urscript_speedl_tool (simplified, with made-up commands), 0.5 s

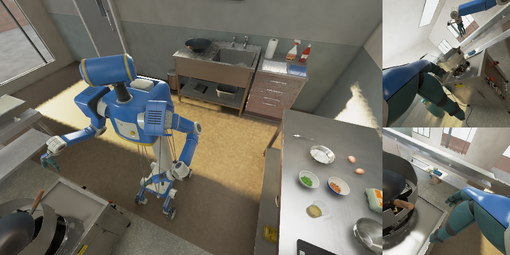R -913 894 471, -7 92 -39, -96 4 27, 88, tips 15 -5 124, 21 99 126, 4 98 125. L -255 953 377, -45 88 -15, 84 47 28, 96, tips 15 12 123, 21 -106 124, 4 -106 125. Base. Camera 1724, -2 75 67, 100 2 0

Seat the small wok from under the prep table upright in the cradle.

halt
